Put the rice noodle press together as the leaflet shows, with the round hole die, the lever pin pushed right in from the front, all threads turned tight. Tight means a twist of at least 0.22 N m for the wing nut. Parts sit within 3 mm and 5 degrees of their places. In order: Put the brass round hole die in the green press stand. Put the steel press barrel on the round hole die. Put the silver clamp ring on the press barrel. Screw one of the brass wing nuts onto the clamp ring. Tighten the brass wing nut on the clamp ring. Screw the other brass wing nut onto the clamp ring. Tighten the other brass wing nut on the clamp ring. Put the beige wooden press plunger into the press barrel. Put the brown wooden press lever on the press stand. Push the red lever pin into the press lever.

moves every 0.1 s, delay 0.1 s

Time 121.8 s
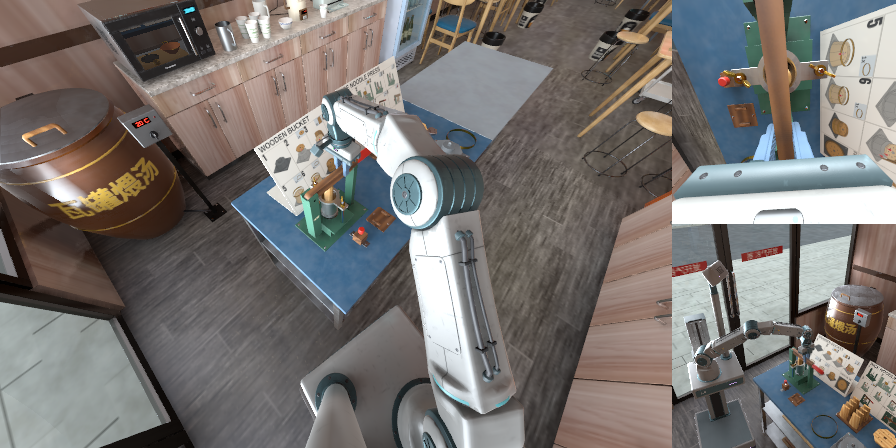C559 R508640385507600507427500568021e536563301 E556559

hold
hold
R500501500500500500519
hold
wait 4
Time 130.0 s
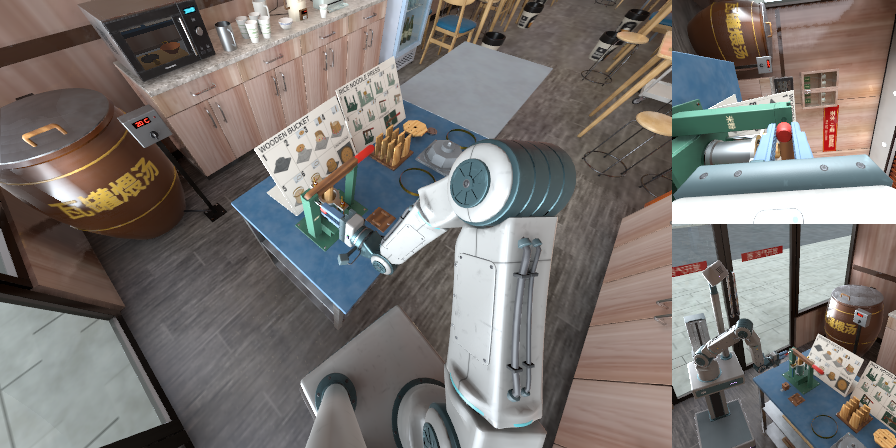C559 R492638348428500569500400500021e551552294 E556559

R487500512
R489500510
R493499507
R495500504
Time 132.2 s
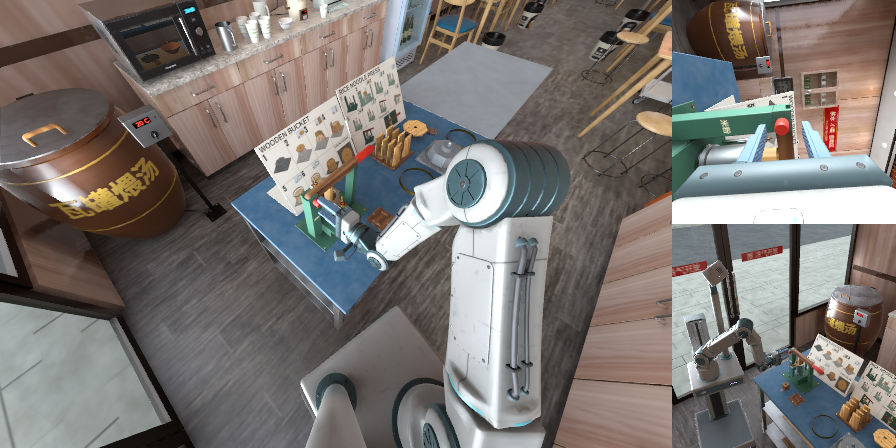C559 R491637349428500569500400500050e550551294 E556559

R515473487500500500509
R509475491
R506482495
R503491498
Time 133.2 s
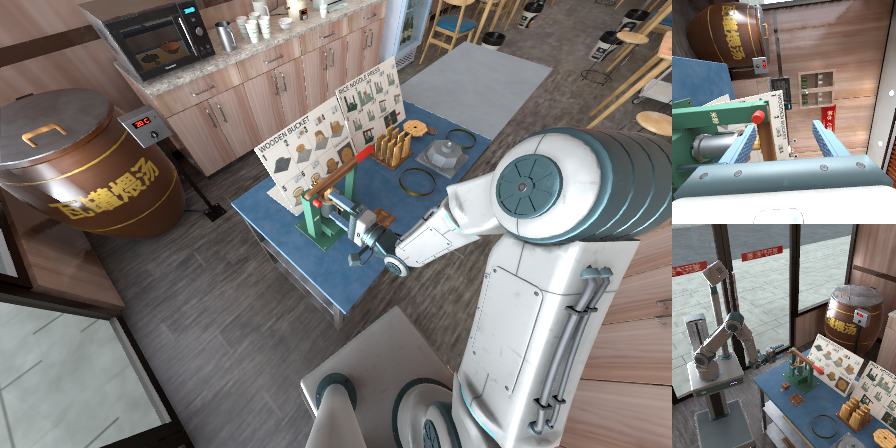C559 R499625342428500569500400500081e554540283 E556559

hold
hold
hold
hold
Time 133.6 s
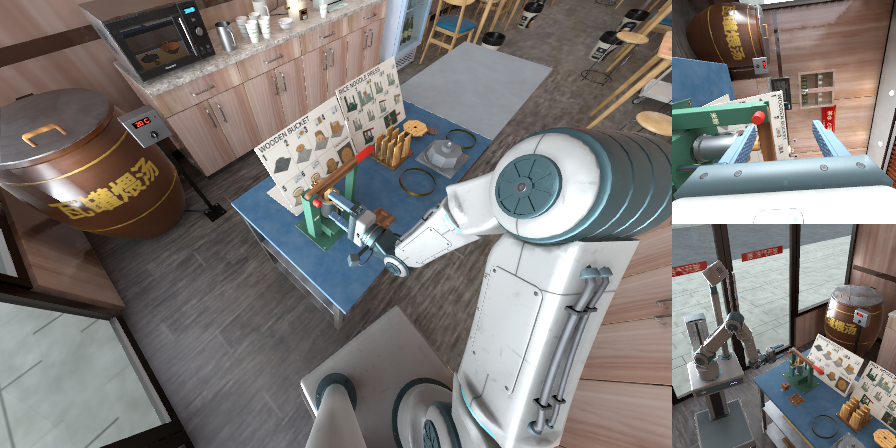C559 R498625342428500569500400500081e554540283 E556559

hold
hold
hold
hold
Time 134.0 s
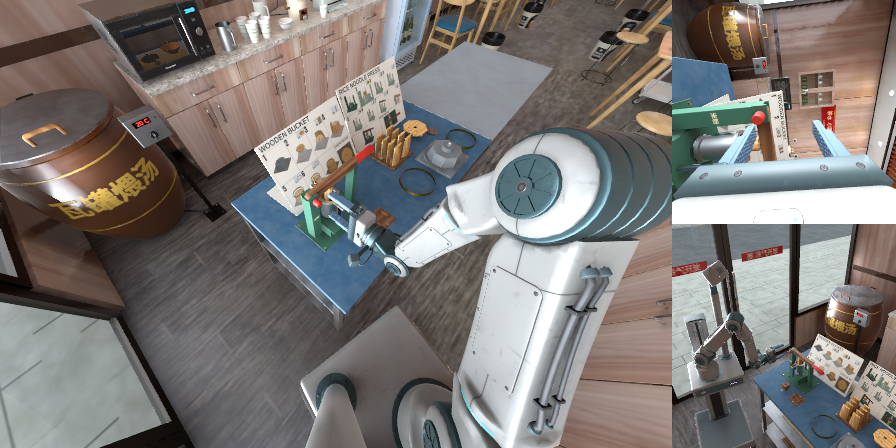C559 R498625342428500569500400500081e554540283 E556559

done
